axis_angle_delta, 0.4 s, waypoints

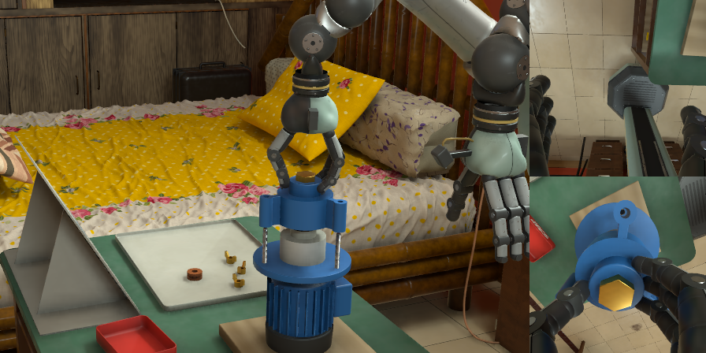R 578 -100 325, 0 -1 -100, -95 31 0, 49, tips 0 -36 145, 23 22 146, 0 31 147, -23 23 146. L 449 214 338, 0 0 -100, 0 -100 0, 126, tips 0 76 145, 23 -74 147, 0 -74 147, -23 -74 147. Base. Camera 1162 1165 781, -36 -88 -31, -93 37 2

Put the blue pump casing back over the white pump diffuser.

right position: 0.0 -0.1 -0.8; gripper: 3.5; thumb: 0.0 2.6 -0.8; index: 0.0 -1.2 -0.3; middle: 0.0 -2.1 -0.5; ring: 0.0 -1.2 -0.3
left position: 0.0 0.0 0.0
base: 0.0 0.0 0.0
